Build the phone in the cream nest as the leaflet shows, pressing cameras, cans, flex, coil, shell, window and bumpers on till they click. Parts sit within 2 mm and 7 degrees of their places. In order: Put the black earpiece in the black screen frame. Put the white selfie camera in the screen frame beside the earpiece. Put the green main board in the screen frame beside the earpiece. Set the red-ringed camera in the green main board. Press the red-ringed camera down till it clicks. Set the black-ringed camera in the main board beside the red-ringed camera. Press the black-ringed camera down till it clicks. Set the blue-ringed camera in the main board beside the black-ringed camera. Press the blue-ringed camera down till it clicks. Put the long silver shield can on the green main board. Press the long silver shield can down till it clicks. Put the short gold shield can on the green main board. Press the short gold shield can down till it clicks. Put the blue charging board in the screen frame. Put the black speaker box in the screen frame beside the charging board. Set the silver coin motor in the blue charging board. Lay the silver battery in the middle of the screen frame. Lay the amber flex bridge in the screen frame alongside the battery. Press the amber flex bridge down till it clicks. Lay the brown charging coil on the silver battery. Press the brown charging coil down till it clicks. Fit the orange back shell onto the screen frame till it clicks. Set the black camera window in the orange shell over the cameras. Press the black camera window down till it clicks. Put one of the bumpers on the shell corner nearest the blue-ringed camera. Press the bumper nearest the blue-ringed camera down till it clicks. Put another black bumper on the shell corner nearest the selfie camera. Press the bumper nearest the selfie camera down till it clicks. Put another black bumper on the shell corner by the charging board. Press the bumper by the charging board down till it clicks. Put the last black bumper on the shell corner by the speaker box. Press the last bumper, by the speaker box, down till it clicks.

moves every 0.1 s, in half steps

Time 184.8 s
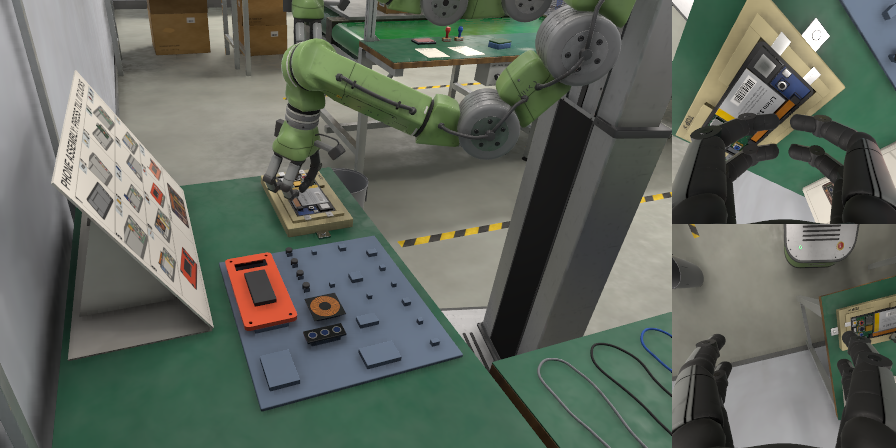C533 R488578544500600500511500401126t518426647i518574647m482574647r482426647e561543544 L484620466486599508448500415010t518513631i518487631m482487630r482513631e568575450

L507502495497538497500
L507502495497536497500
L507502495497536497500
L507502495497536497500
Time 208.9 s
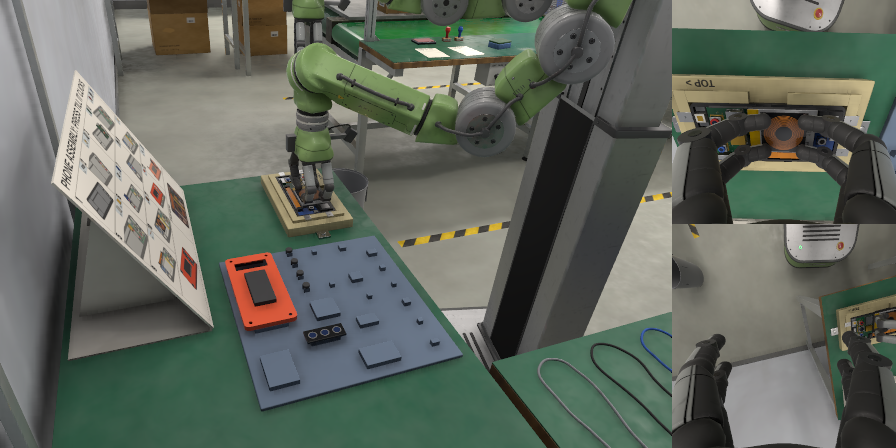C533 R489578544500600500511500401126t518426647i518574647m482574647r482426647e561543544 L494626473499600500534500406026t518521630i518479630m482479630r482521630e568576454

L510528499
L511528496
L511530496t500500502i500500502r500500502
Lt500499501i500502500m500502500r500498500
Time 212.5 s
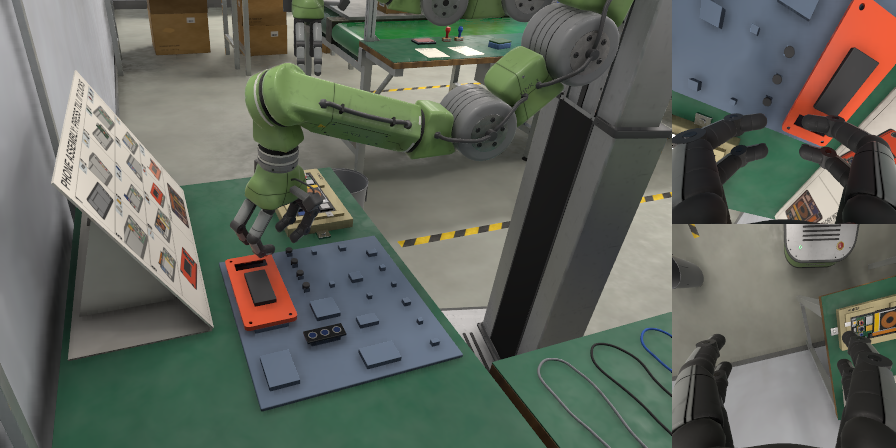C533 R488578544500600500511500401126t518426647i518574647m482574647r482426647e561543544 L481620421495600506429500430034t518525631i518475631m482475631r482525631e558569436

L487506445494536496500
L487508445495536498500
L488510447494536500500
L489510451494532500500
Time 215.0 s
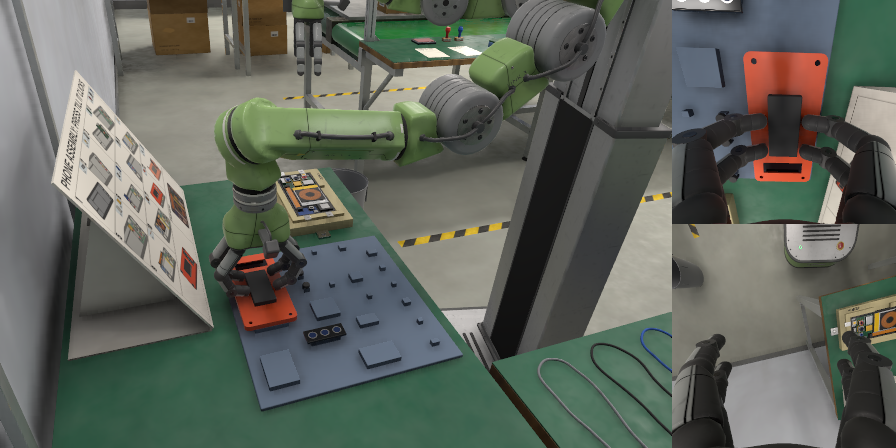C533 R488578544500600500511500401126t518426647i518574647m482574647r482426647e561543544 L477627403500600500406500466034t518525631i518475631m482475631r482525631e550564429

hold
Lt500494500i500505500m500505500r500495500
hold
Lt500500499i500501500m500501500r500499500
Lt500499498i500503498m500503498r500498498
Lt500497498i500505497m500505497r500496497
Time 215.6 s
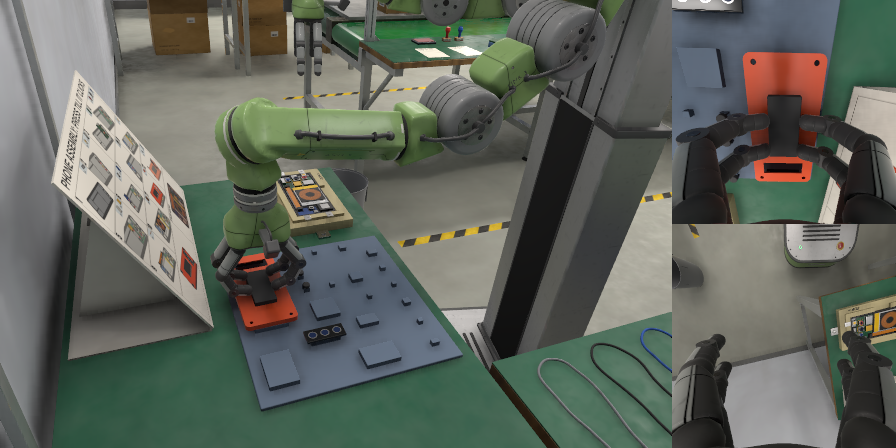C533 R488578544500600500511500401126t518426647i518574647m482574647r482426647e561543544 L477627403500600500406500466028t518522630i518478630m482478630r482522630e550564429

Li500505498m500506498r500495498
Lt500496499i500506498m500506498r500494498
Lt500495498i500507497m500507497r500493497
Li500508496m500508496r500492496
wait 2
L502488506
L505476513
L507472533
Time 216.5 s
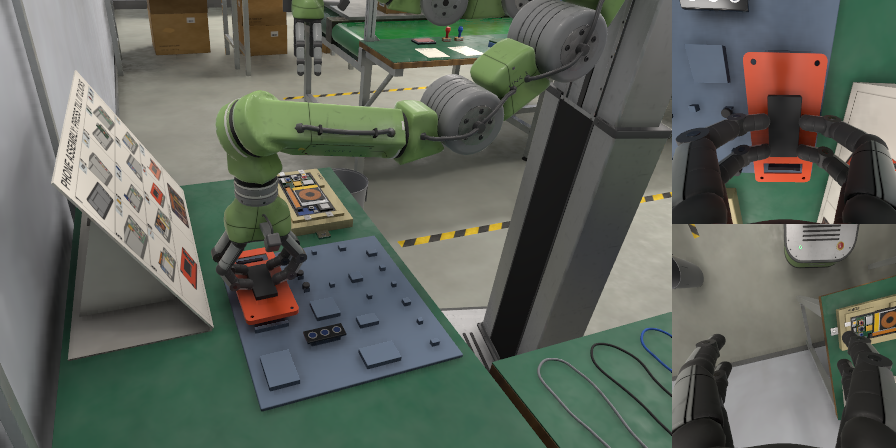C533 R488578544500600500511500401126t518426647i518574647m482574647r482426647e561543544 L477624404500600500406500465028t518522630i518478630m482478630r482522630e550564429

L512472559
L519476585
L522480600
L525484610
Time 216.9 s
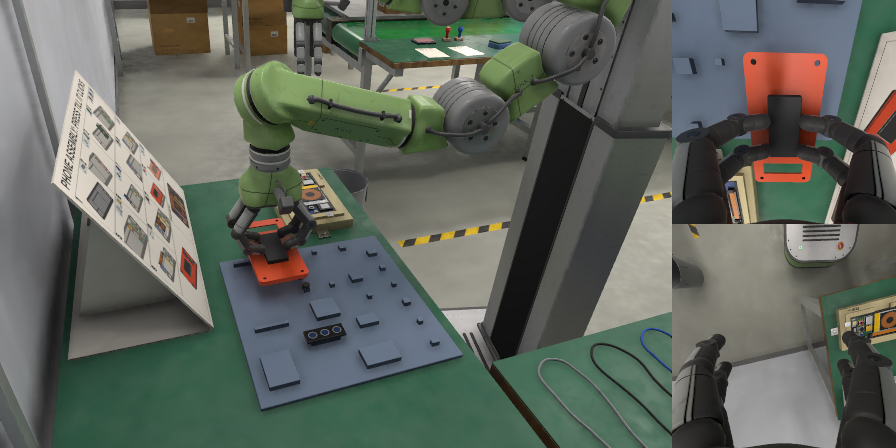C533 R488578544500600500511500401126t518426647i518574647m482574647r482426647e561543544 L481620422499600499406499465028t518522630i518478630m482478630r482522630e555567437

L524486612
L525490614
L525492614
L524496612
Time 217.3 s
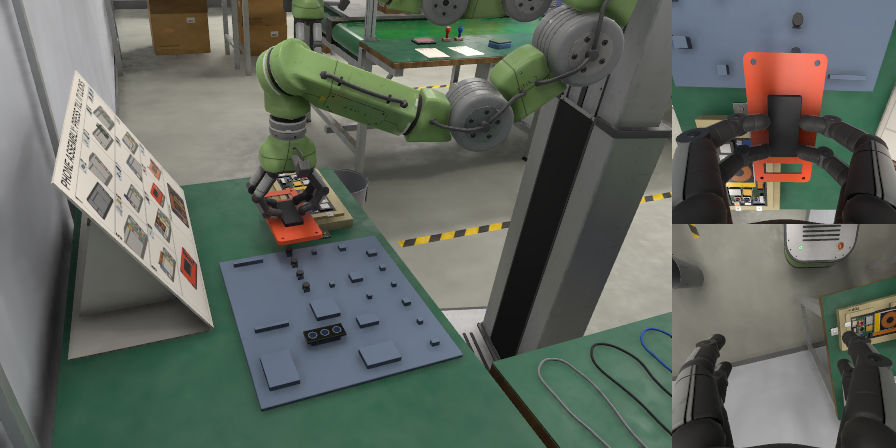C533 R488578544500600500511500401126t518426647i518574647m482574647r482426647e561543544 L485618446499600499406499465028t518522630i518478630m482478630r482522630e561570445

L524498610
L524502606
L522504598
L518506583
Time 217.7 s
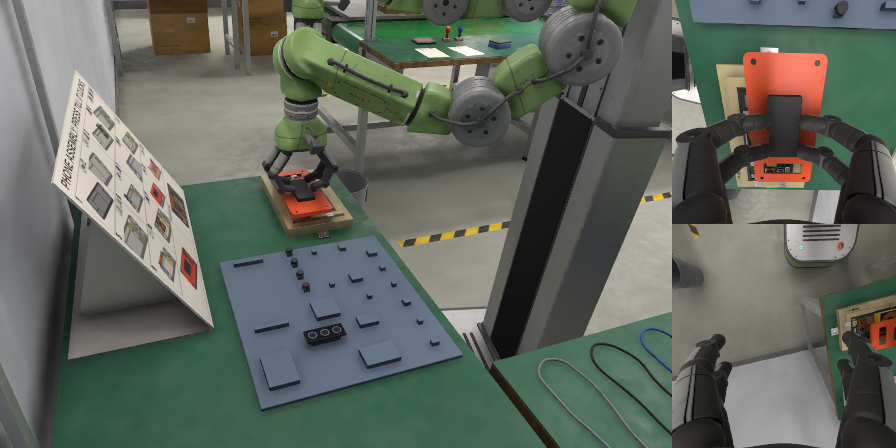C533 R488578544500600500511500401126t518426647i518574647m482574647r482426647e561543544 L489618465500600499406499465028t518522630i518478630m482478630r482522630e564571452

L514508565
L511512543
L509514525
hold
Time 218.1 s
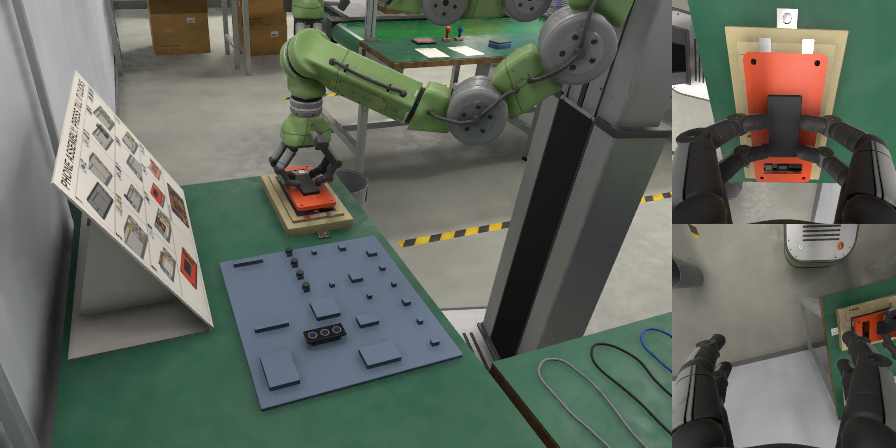C533 R488578544500600500511500401126t518426647i518574647m482574647r482426647e561543544 L491621475500600499406500465028t518522630i518478630m482478630r482522630e564572455

hold
L502498499
hold
L502500499
L499506498501502502500
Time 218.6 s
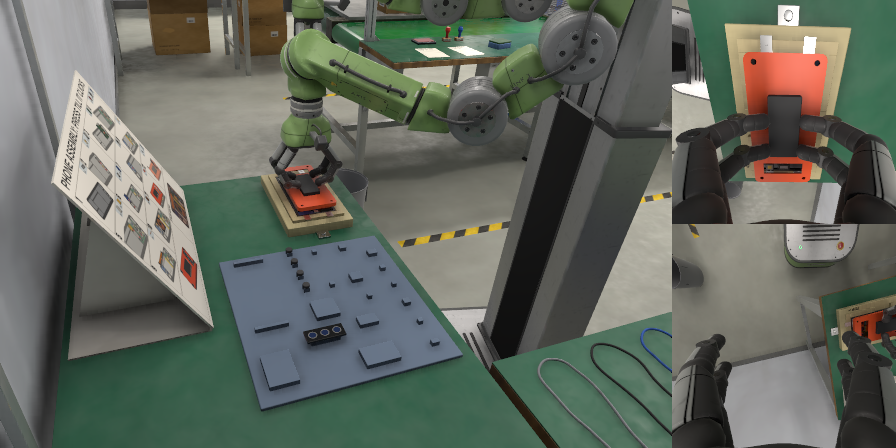C533 R488578544500600500511500401126t518426647i518574647m482574647r482426647e561543544 L491621476500600500406500466028t518522630i518478630m482478630r482522630e565572455

L499510498
L500508500
L502504499
L502502499
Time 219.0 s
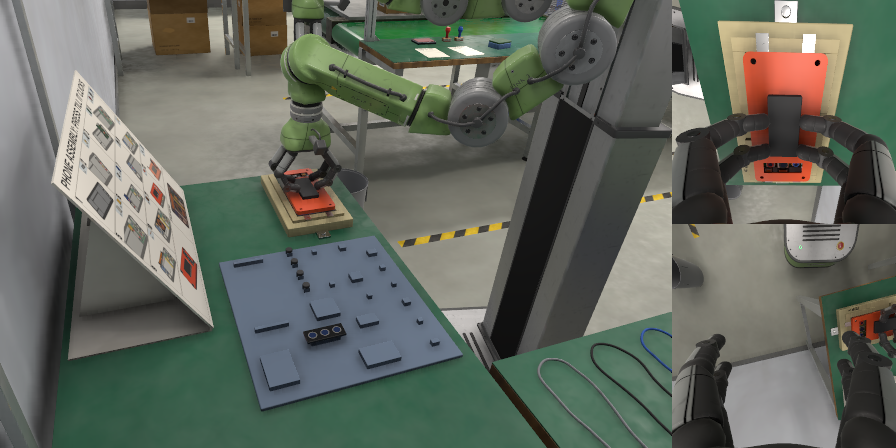C533 R488578544500600500511500401126t518426647i518574647m482574647r482426647e561543544 L491623476499600500406499466028t518522630i518478630m482478630r482522630e565572455

hold
hold
L502502499
L504506499
L506512498
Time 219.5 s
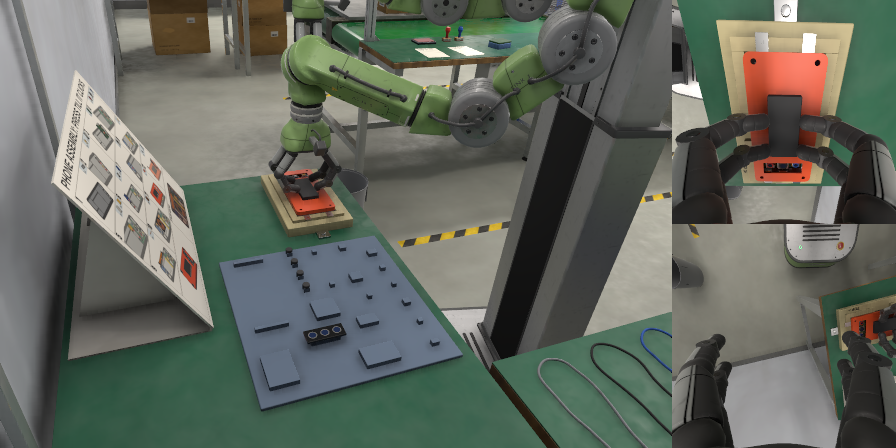C533 R488578544500600500511500401126t518426647i518574647m482574647r482426647e561543544 L491624476499600500406499466028t518522630i518478630m482478630r482522630e565573455

L508520497
L509528497
L511534496
L511534496
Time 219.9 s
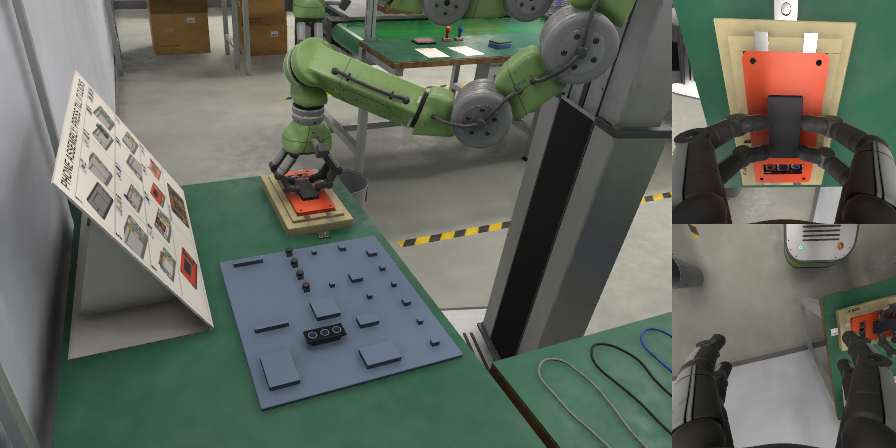C533 R489578544500600500511500401126t518426647i518574647m482574647r482426647e560543544 L491624476497600500406498466029t518523629i518478628m482478628r482523629e566573455

hold
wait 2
L508518497
L506508498
L504500499
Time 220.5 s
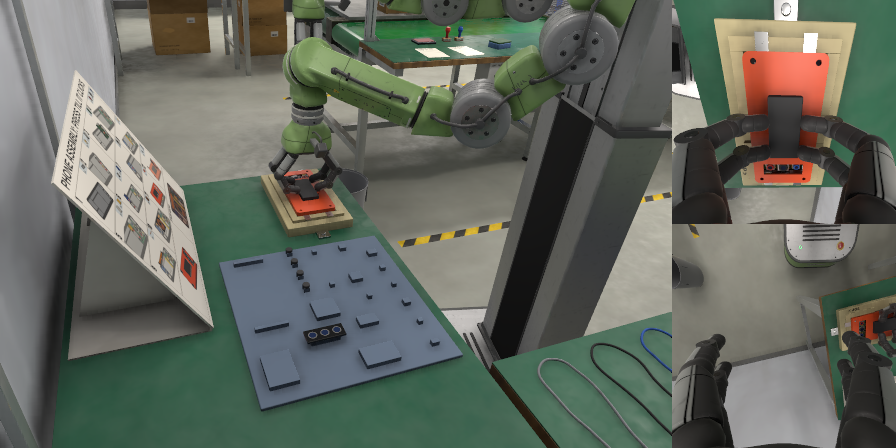C533 R488579544500600500511500401126t518426647i518574647m482574647r482426647e560543544 L491624476498600500406498466029t518523629i518478628m482478629r482522629e565573455

L502496499
hold
hold
hold
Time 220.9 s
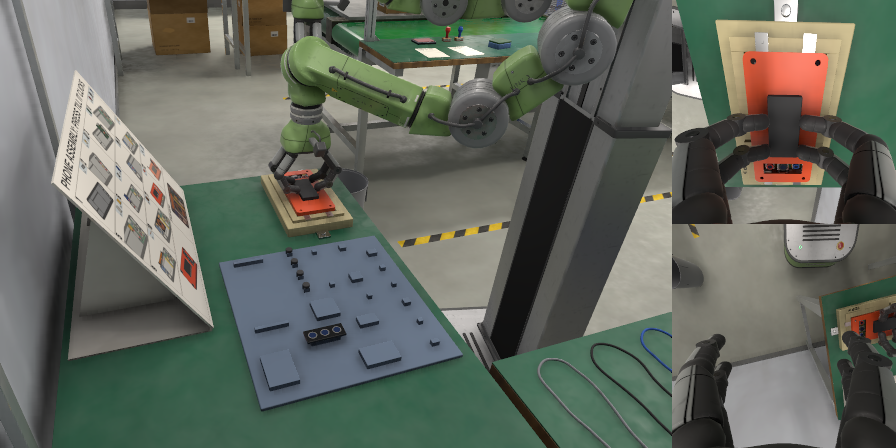C533 R488578544500600500511500401126t518426647i518574647m482574647r482426647e561543544 L491624476499600500406499466028t518522630i518478630m482478630r482522630e565573455

hold
Lt500496499i500507498m500507498r500494498
Lt500499499i500502499m500502499r500498499
Lt500501500i500499500m500499500r500501500
L502498499t500501500i500498500m500498500
Lt500502500i500497500m500497500r500502500
Lt500502500i500498500
hold
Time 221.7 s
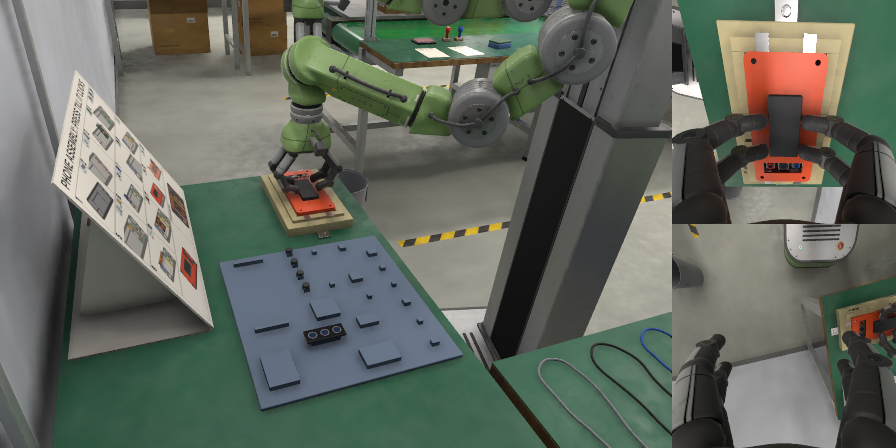C533 R488578544500600500511500401126t518426647i518574647m482574647r482426647e561543544 L491624476499600500406499466033t518524630i518476630m482476630r482524630e565573455

L502494499i500499501m500499501
L502490499
L502486499r500501501
L502488499
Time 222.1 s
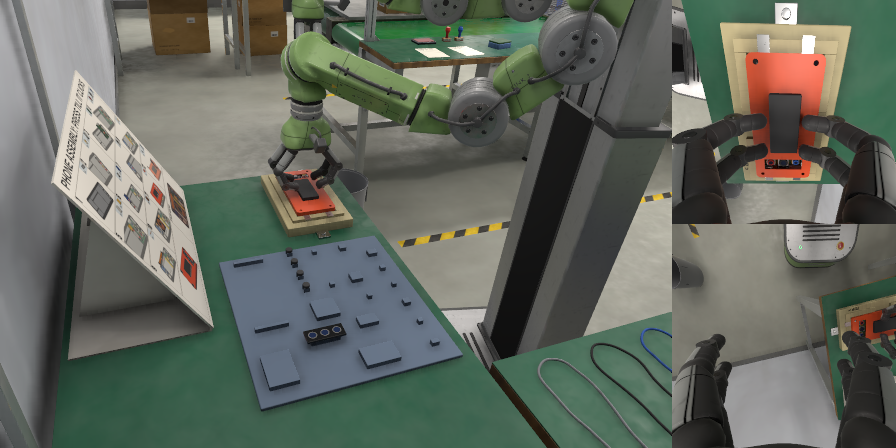C533 R488578544500600500511500401126t518426647i518574647m482574647r482426647e561543544 L491622476499600500406499466034t518525630i518475631m482475631r482525630e565572455

L502492499
hold
hold
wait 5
L504492486500494500500t500495501i500505500m500505500r500495500
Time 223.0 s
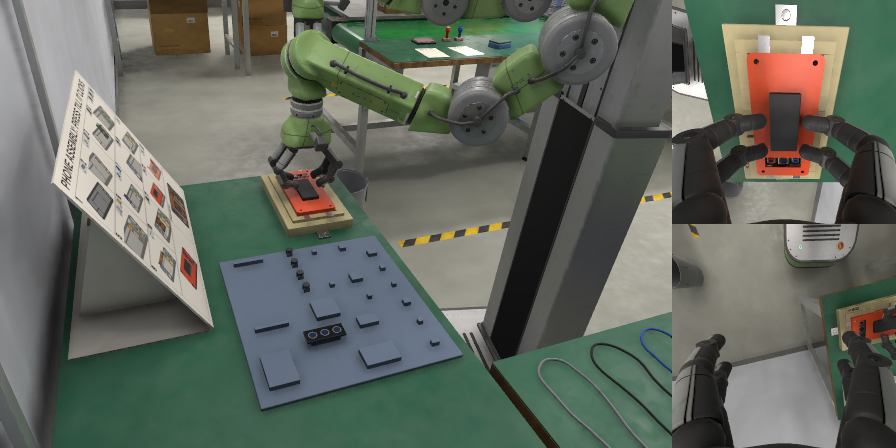C533 R488578544500600500511500401126t518426647i518574647m482574647r482426647e561543544 L491621476499600500406499466034t518525630i518475631m482475631r482525631e565572455

L505484473500488500500
L507482453500478500500t500499500i500502499m500502499r500498499
L510486437500470500500t500498499i500504498m500504498r500495498
L511490422500466500500t500501500i500501500m500501500r500499500
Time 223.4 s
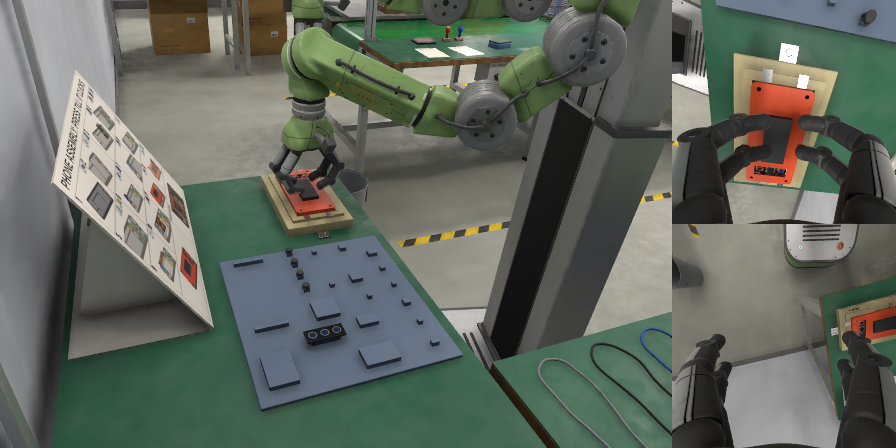C533 R488578544500600500511500401126t518426647i518574647m482574647r482426647e561543544 L492618465499600500413499450025t518521630i518480629m482480630r482519630e567572452

L510494418500462500500t500499499i500504499m500504499r500496499
L512496418500460500500t500499500i500500501m500500501r500501501
L512498418500460500500t500498499i500502499m500503499r500497499
L512500418499462498500t500499501i500499501m500499501r500501501
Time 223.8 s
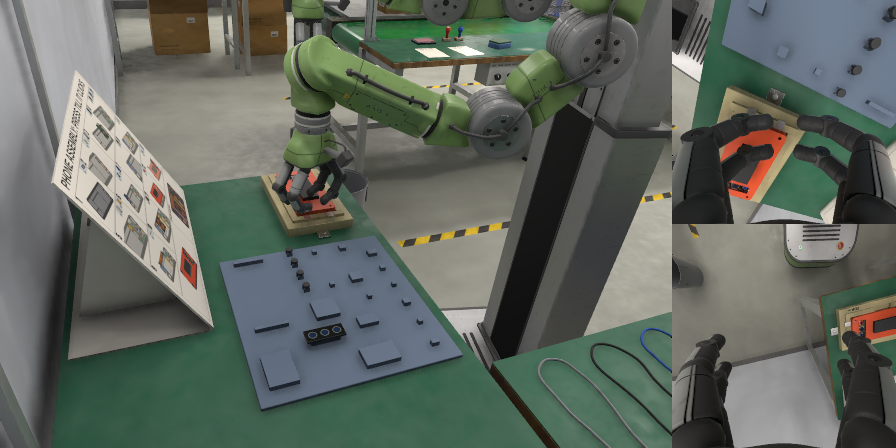C533 R488578544500600500511500401126t518426647i518574647m482574647r482426647e561543544 L494618448499600501431500428022t518519630i518482629m482482630r482518630e570574447

L509500416499462498500
L509500416497462499500
L512502418498460501500r500501500
L512502418498460501500
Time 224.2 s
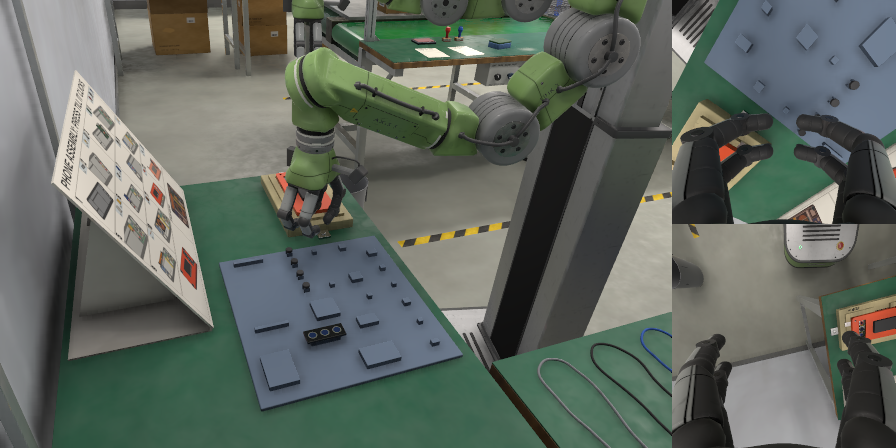C533 R488578544500600500511500401126t518426647i518574647m482574647r482426647e561543544 L496618430499600500454500411023t518519631i518481630m482481631r482519631e571574442

L512504418500462500500
L512504418500462500500
L512506418499462498500
L512506418497460499500
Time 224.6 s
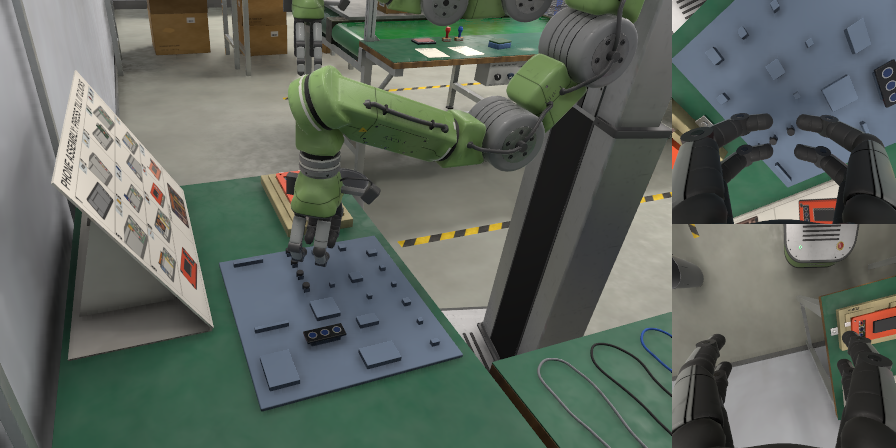C533 R488578544500600500511500401126t518426647i518574647m482574647r482426647e561543544 L499620413500600501480501402023t518519631i518481630m482481631r482519630e570574437

L510506418498460501500
L512508420498462501500
L510508418500462500500
L512510418500462500500
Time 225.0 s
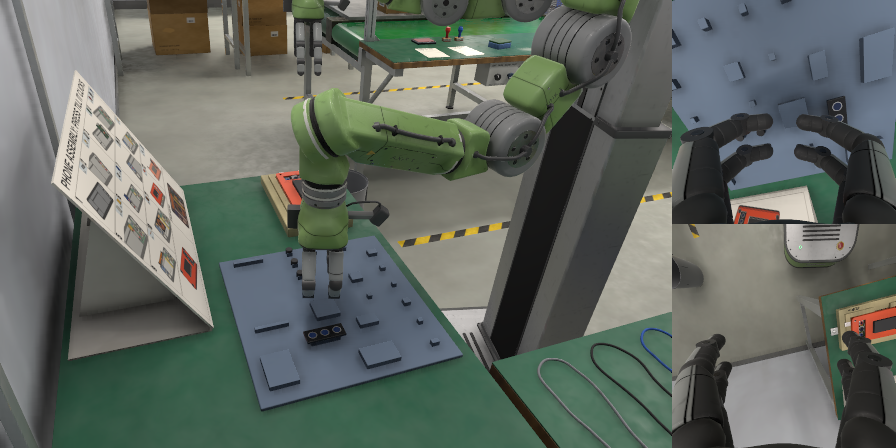C533 R488578544500600500511500401126t518426647i518574647m482574647r482426647e561543544 L501621396500600501508501400023t518519631i518481630m482481631r482519630e569574431

L510512420498462501500
L511516428498466501500
L509516440498470501500
L507516459498480501500
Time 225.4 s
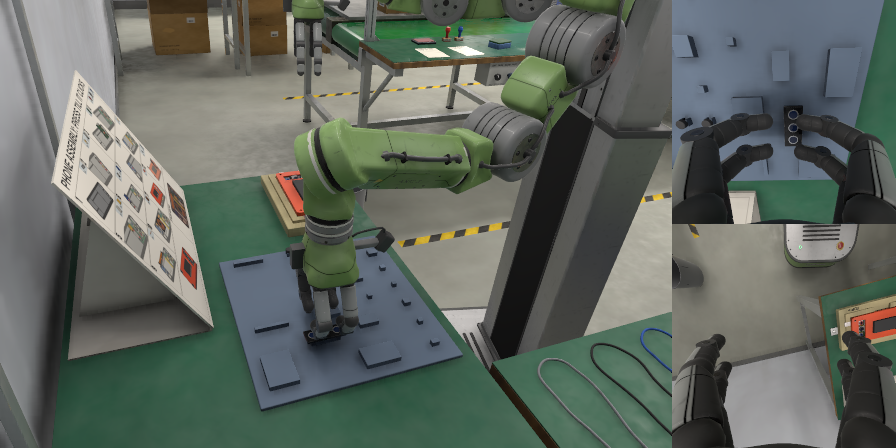C533 R488578544500600500511500401126t518426647i518574647m482574647r482426647e561543544 L502625382500600501531501405023t518519631i518481630m482481631r482519630e566572425

L504514475498488501500
hold
L501500497
hold
hold
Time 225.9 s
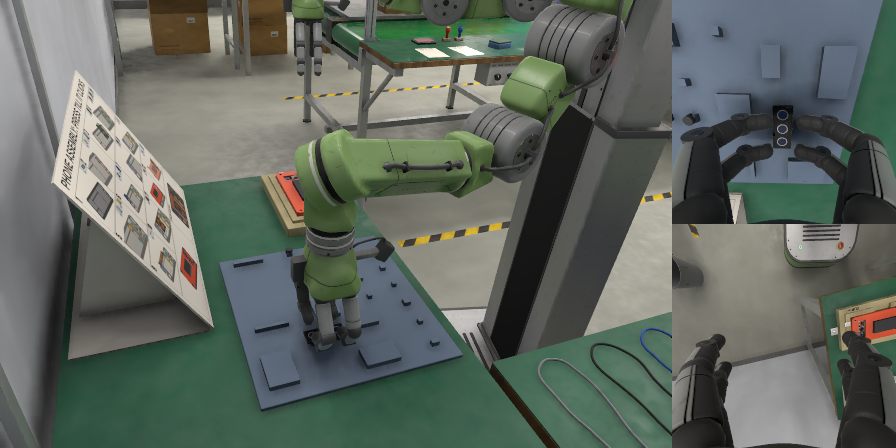C533 R488578544500600500511500401126t518426647i518574647m482574647r482426647e561543544 L503627379499600500534500406023t518519631i518481630m482481631r482519630e566572424

hold
hold
hold
L501498504
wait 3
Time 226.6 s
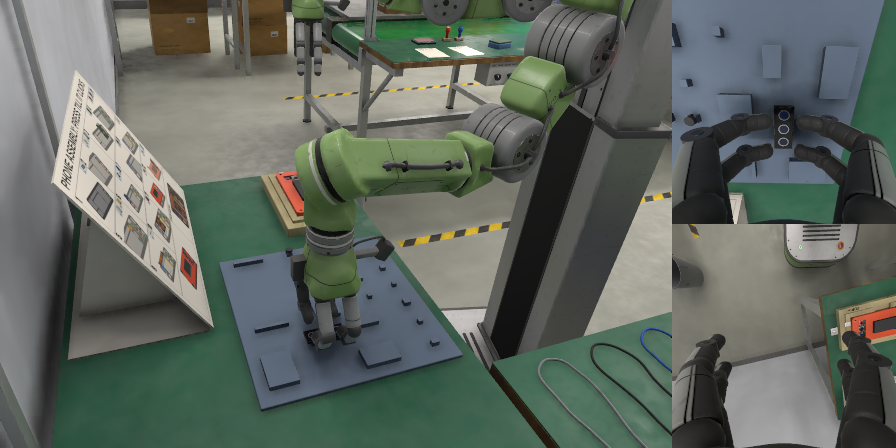C533 R488578544500600500511500401126t518426647i518574647m482574647r482426647e561543544 L503627380499600500534500406023t518519631i518481630m482481631r482519630e566572424

L503502501
L503508501
L503510501
L501508502
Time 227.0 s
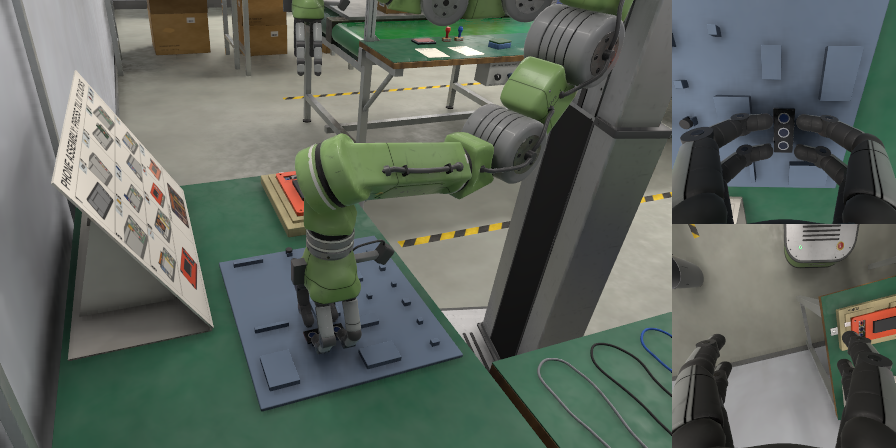C533 R488578544500600500511500401126t518426647i518574647m482574647r482426647e561543544 L503629380500600500534500406023t518519631i518481630m482481631r482519630e566573424

L501504502
hold
L502500499
hold
hold
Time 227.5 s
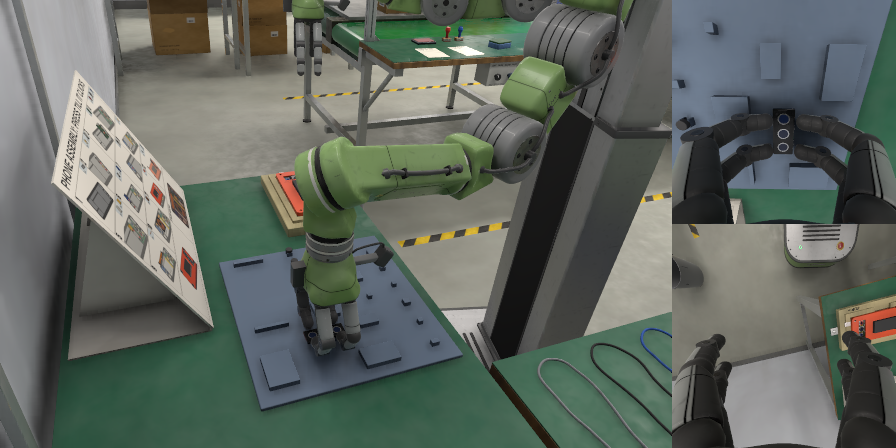C533 R488578544500600500511500401126t518426647i518574647m482574647r482426647e561543544 L503629380499600500534500406023t518519631i518481630m482481631r482519630e566573424

hold
Lt500495500i500505500m500505500r500495500
hold
Lt500500499i500501500m500501500r500499500
Lt500498498i500504498m500504498r500497498
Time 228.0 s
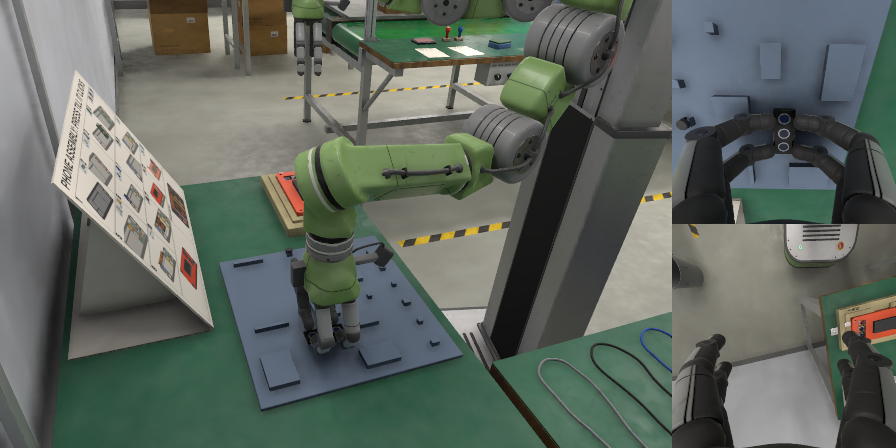C533 R488578544500600500511500401126t518426647i518574647m482574647r482426647e561543544 L503629380499600500534500406017t518517631i518483631m482483631r482517631e566573424

Lt500497498i500505497m500505497r500495497
hold
hold
hold
L501486504
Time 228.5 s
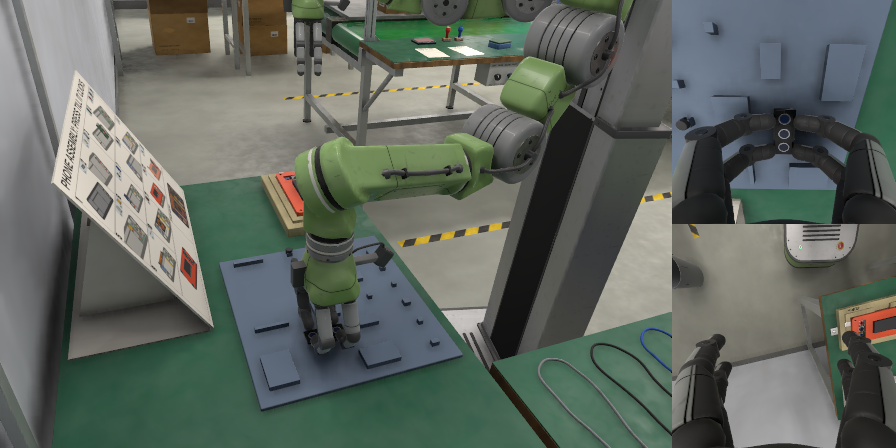C533 R488578544500600500511500401126t518426647i518574647m482574647r482426647e561543544 L503629380499600500534500406017t518517630i518484631m482484631r482517630e566573424

L501476510
L497468527
L496468548
L491468573
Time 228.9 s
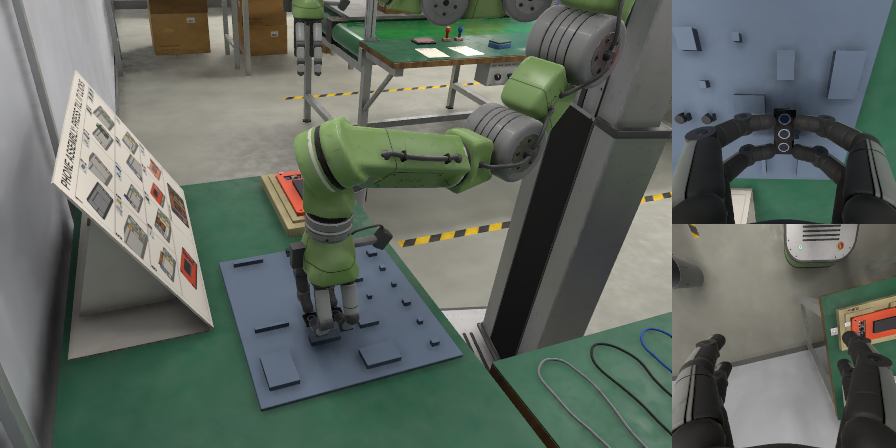C533 R488578544500600500511500401126t518426647i518574647m482574647r482426647e561543544 L502624385499600500534500406017t518517630i518484631m482484631r482517630e567573426

L489472591
L487478602
L486482605
L484484607
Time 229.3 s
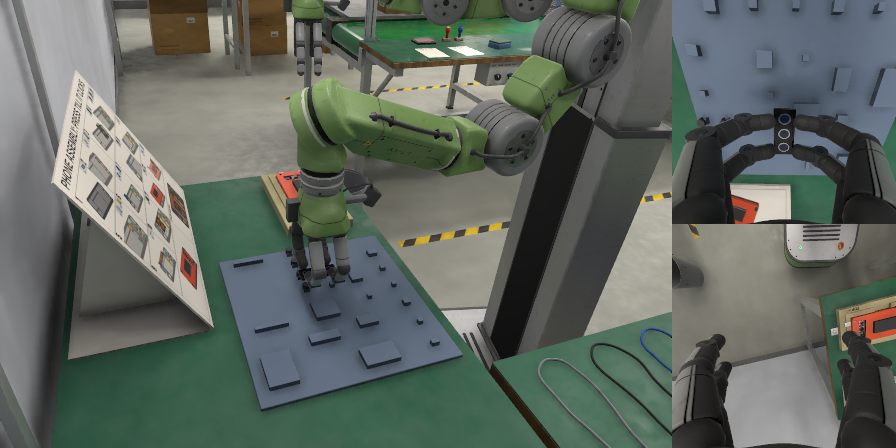C533 R488578544500600500511500401126t518426647i518574647m482574647r482426647e561543544 L499619405499600499534499406017t518517630i518484631m482484631r482517630e569574434

L486486606
L486488606
L486492606
L486492606
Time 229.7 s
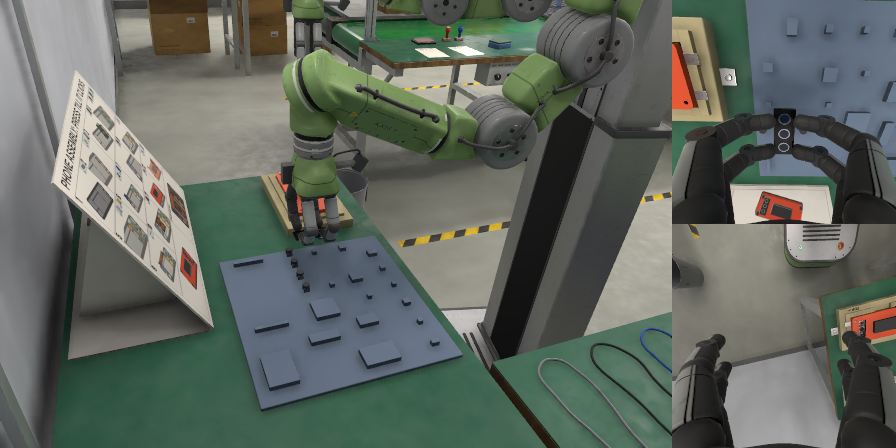C533 R488578544500600500511500401126t518426647i518574647m482574647r482426647e561543544 L495617427499600499534499406017t518517631i518484631m482484631r482517630e569575441

L486494606502500499500
L484494607
L484496607
L486498606
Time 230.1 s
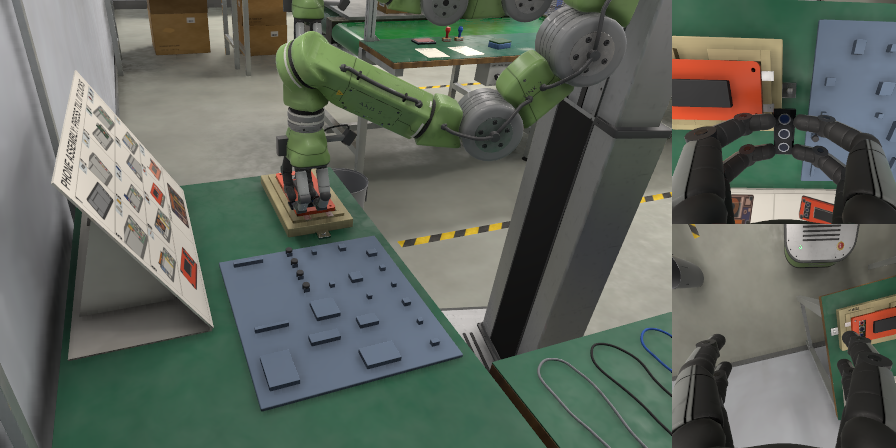C533 R488578544500600500511500401126t518426647i518574647m482574647r482426647e561543544 L492616449500600499534499406017t518517631i518484631m482484631r482517630e566574447

L488502606
L486502606
L487506604
L487508598
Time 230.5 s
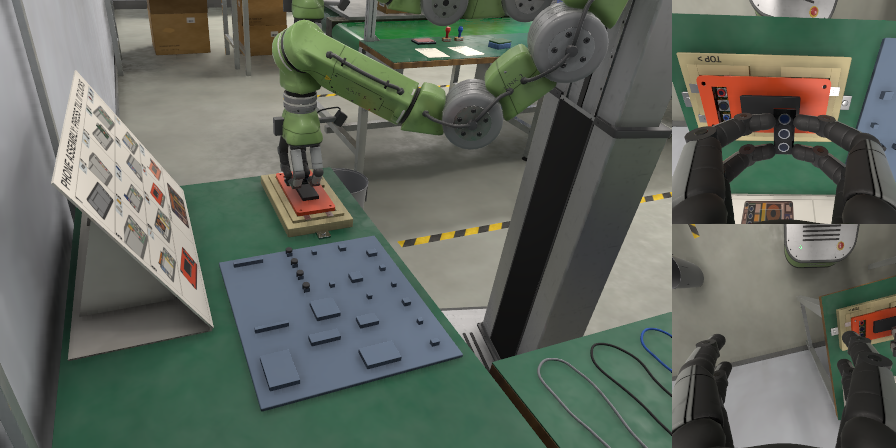C533 R488578544500600500511500401126t518426647i518574647m482574647r482426647e561543544 L488617471500600499534499406017t518517631i518484631m482484631r482517630e561573455

L490512586
L491514571
L493516553
L497518533
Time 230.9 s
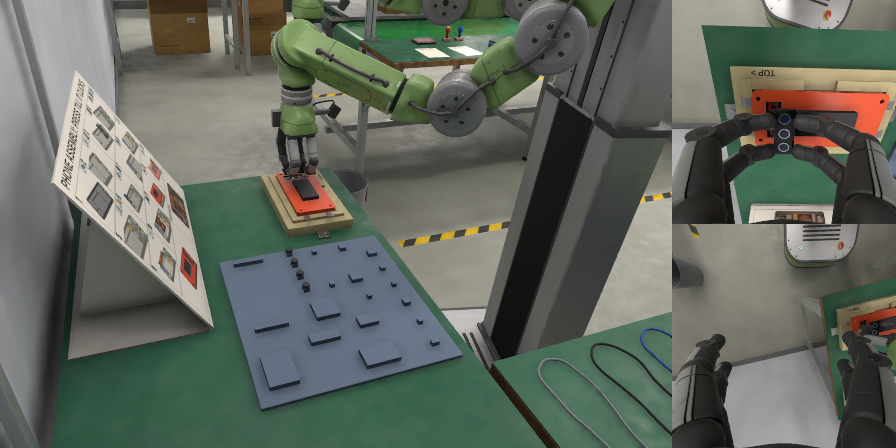C533 R488578544500600500511500401126t518426647i518574647m482574647r482426647e561543544 L486620487500600499534499406017t518517631i518484631m482484631r482517630e557571461

L500518517
L502510506
hold
hold
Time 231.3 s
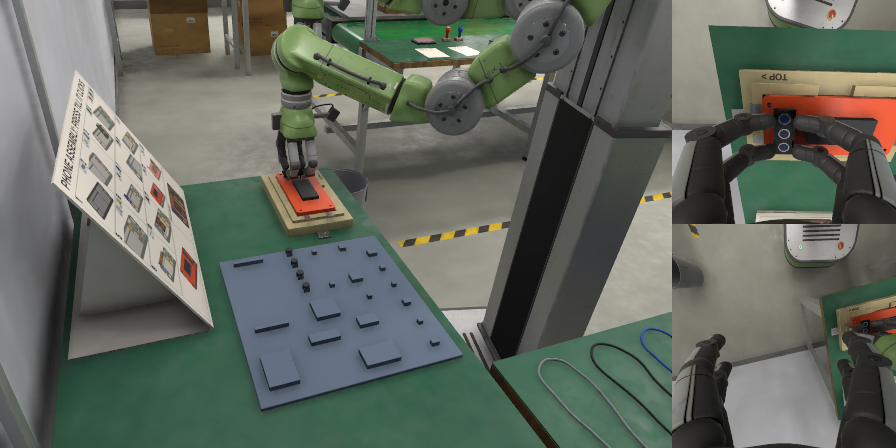C533 R488578544500600500511500401126t518426647i518574647m482574647r482426647e561543544 L486623490500600500534500406017t518517631i518484631m482484631r482517630e557571462

hold
hold
L501500497
L501500496
hold
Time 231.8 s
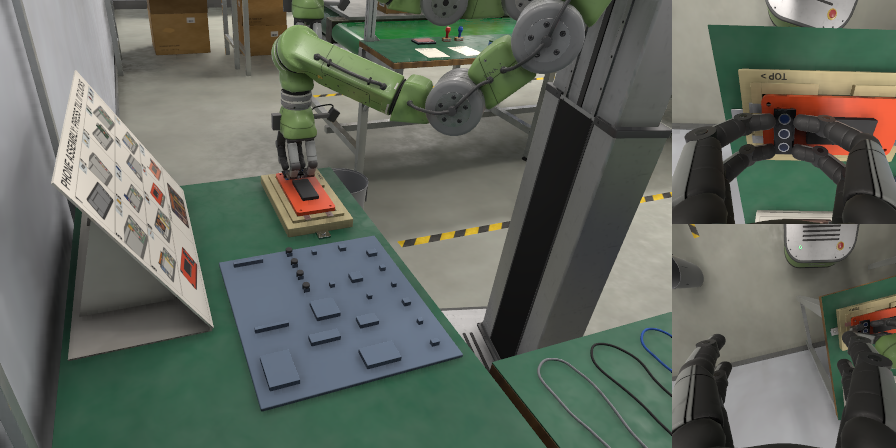C533 R488578544500600500511500401126t518426647i518574647m482574647r482426647e561543544 L486623489500600500534500406017t518517631i518484631m482484631r482517630e557571462

hold
hold
L504502499
L504506501499500498500
L504506501
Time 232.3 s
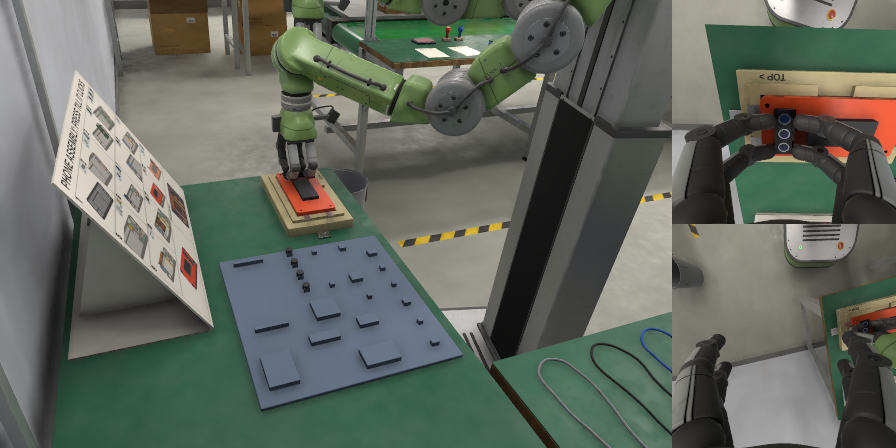C533 R488578544500600500511500401126t518426647i518574647m482574647r482426647e561543544 L486624489501600500534499406017t518517631i518484631m482484631r482517630e557571462

L502502499
L502502499
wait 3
Lt500498499i500502499m500502499r500498499
Lt500501500i500501500m500501500r500499500
Li500499500m500499500r500501500
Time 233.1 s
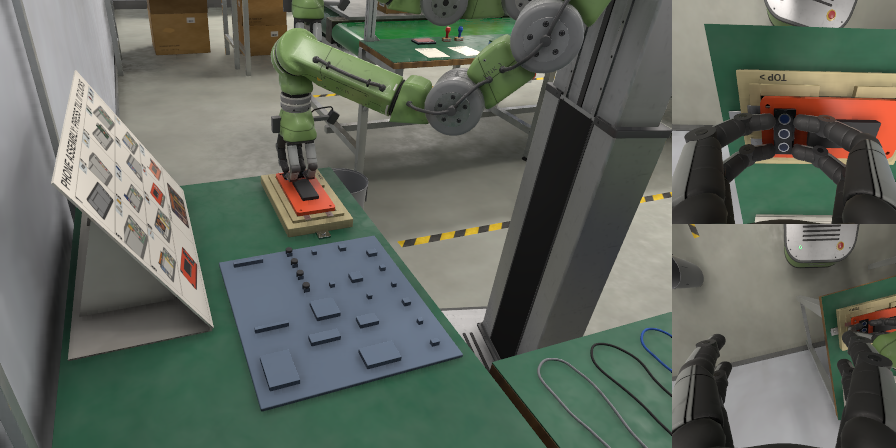C533 R488578544500600500511500401126t518426647i518574647m482574647r482426647e561543544 L486624490501600499534499406017t518517631i518484631m482483631r482517630e557571462

Lt500502500i500498500m500498500r500502500
hold
Lr500502500
L501496497t500501500
L501492497501500502500
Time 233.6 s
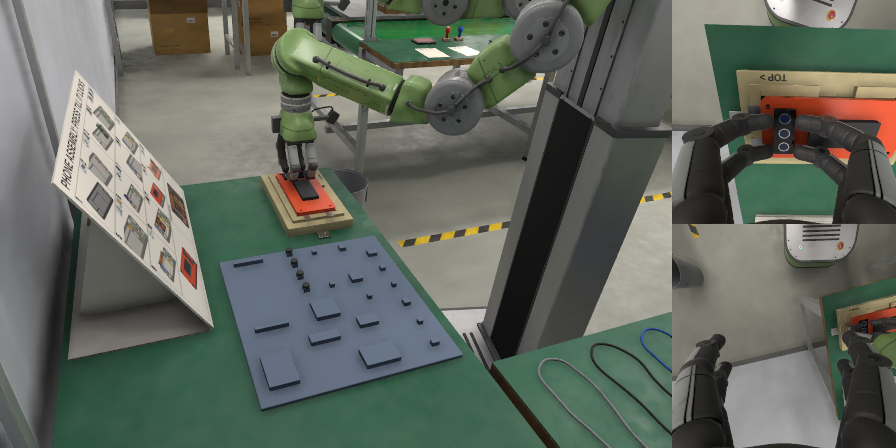C533 R488578544500600500511500401126t518426647i518574647m482574647r482426647e561543544 L486624490501600499534499406021t518519630i518482631m482482631r482518630e557571462

L501490497
hold
hold
hold
Lt500495500i500505500m500505500r500495500
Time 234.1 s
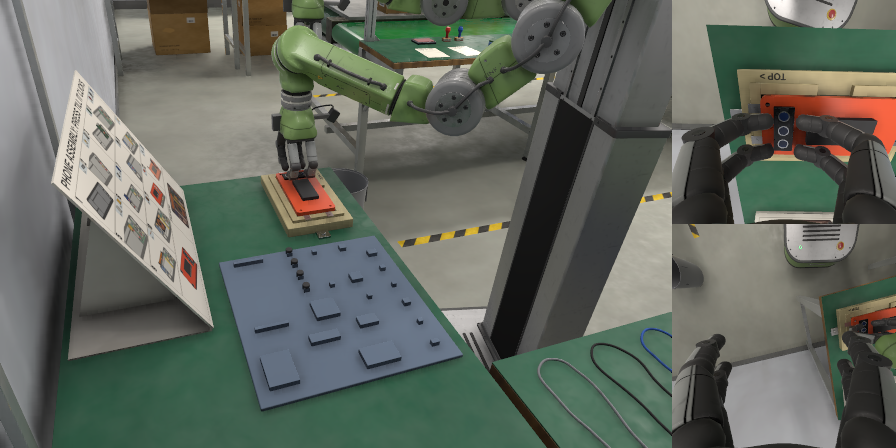C533 R488578544500600500511500401126t518426647i518574647m482574647r482426647e561543544 L486623489500600500534500406021t518519630i518482631m482482631r482519630e557571462

L502500499
Lt500495500i500505500m500505500r500495500
Lt500497500i500505500m500505500r500495500
Lt500497500r500496500
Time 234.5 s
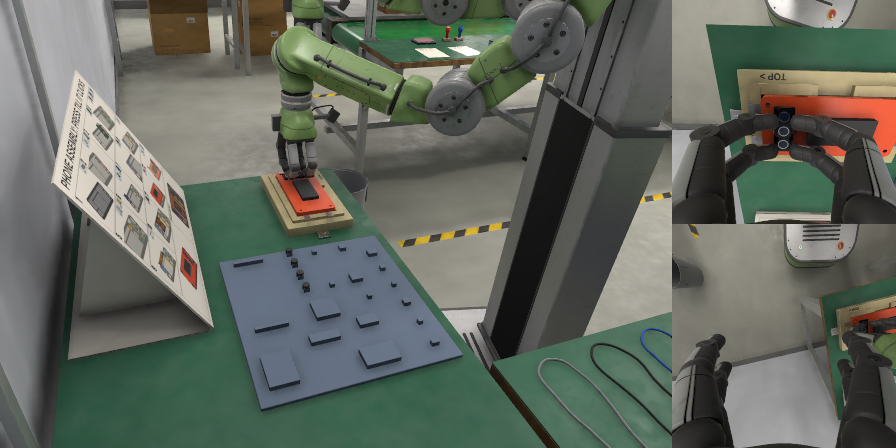C533 R488578544500600500511500401126t518426647i518574647m482574647r482426647e561543544 L486623489500600500534500406010t518513630i518487631m482487631r482513630e557571462

Lt500497500r500497500
Lt500500499i500503499m500503499r500498499
Lt500498498i500506497m500507497r500494497
Lt501500500i500501499m500501499r500499500
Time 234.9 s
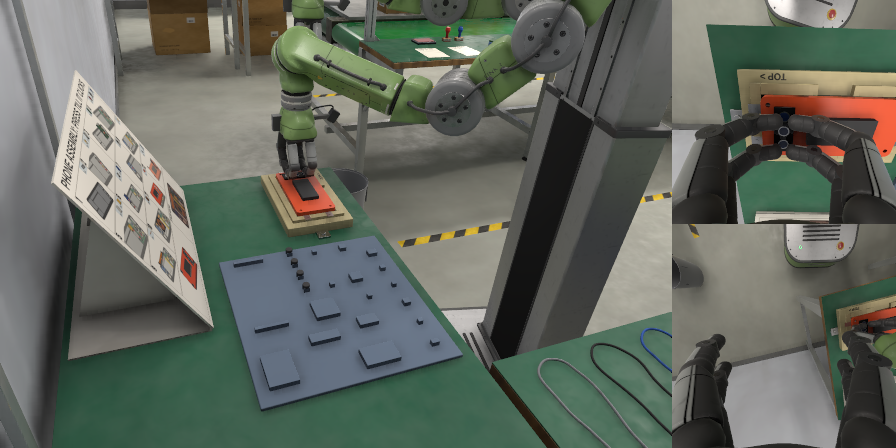C533 R488578544500600500511500401126t518426647i518574647m482574647r482426647e561543544 L486623489500600500534500406003t518511629i518492630m482492630r482509629e557571462

Lt500497499i500504498m500503498r500496498
L504500499t500500502i500497502m500497502r500502502
Lt500500501
L502502499m500497501
L502502499
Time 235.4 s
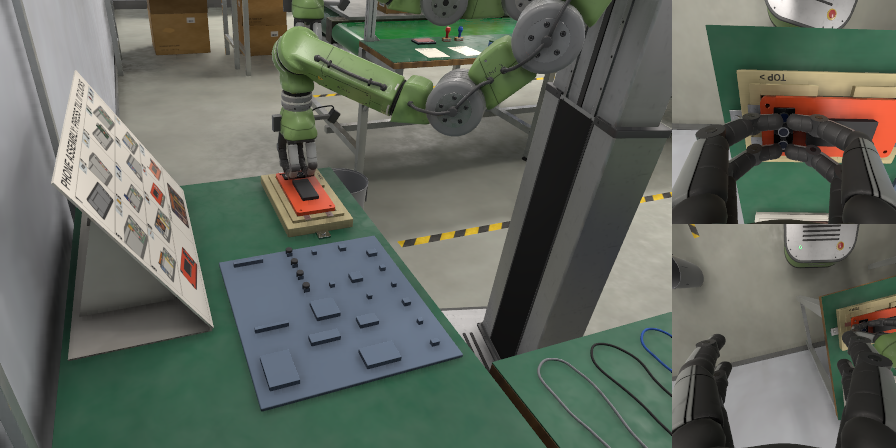C533 R488578544500600500511500401126t518426647i518574647m482574647r482426647e561543544 L486623489500600500534500406003t519510630i518491631m482491631r482509631e557571462

L502506499
L504510499
L508516497
L509524495
